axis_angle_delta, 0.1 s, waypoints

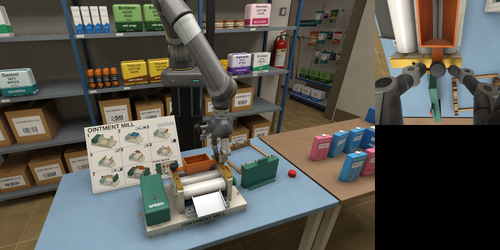R 534 216 194, 0 0 -100, -93 -37 0, 40, tips 0 -33 176, 30 124 157, 0 30 178, -30 123 158. Base. Camera 1247 193 664, -89 -13 -43, -13 99 -3

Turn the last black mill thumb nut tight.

position: 0.0 0.0 0.0; rotation: -0.07 0.16 -0.98 0.7; gripper: 3.3; thumb: 0.0 0.5 0.0; index: 0.0 0.0 0.1; middle: 0.0 -0.5 0.0; ring: 0.0 0.2 -0.2
base: 0.0 0.0 0.0
